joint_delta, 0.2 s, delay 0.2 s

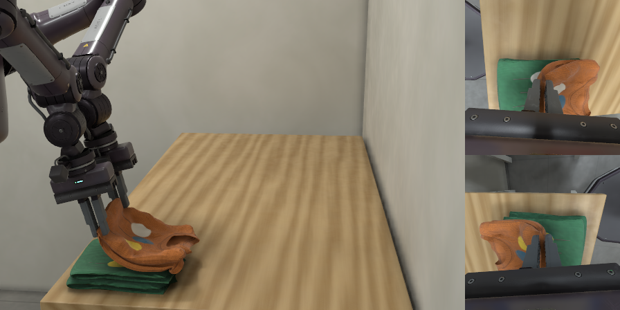R joints 119 21 -126 128 -57 -6 95, 387 -77 928, 24 2 -97, -97 -9 -24, 8. L joints 116 19 -122 127 -62 -6 106, 384 69 928, 24 1 -97, 97 5 24, 7. Torso joints 735. Base. Camera 793 -1164 1393, -13 95 -27, 99 13 -1

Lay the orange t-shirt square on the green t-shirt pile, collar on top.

R467479484517503435528499 L469473485517501435540497
